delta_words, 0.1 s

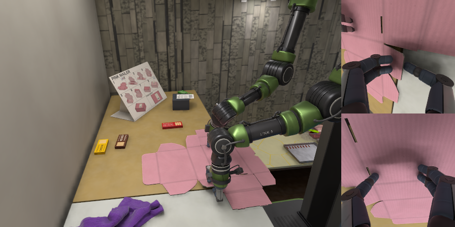R 169 623 889, -9 100 -2, 13 -1 -99, 84, tips 0 -52 145, 12 50 146, -12 50 147. L 136 628 666, -7 87 49, 11 50 -86, 19, tips 0 19 129, 12 -18 130, -12 -18 131. Base. Camera 643, -2 43 90, 100 4 0

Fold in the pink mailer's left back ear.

R right 1 down 10 away 2 tipaway 0 open 1t500500500i500501501m500500500 L left 4 up 7 away 14 tipaway 0 open 1t500500500i500500500m500500500 B500500500
